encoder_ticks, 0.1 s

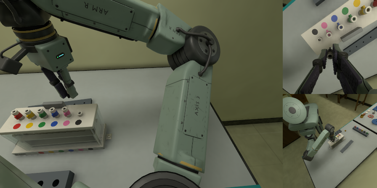R joints -4 112 -55 110 -56 111 -50, 372 330 227, 0 1 -100, 4 100 1, 12. Torso joints 610. Base. Head 26 46. Camera 228 35 481, 62 30 -72, 44 -90 0
2002,3319,1419,3302,1414,3315,1482,12,610,0,0,2048,2344,2572

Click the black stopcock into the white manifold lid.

2026,3313,1439,3344,1443,3314,1315,7,610,0,0,2048,2344,2572
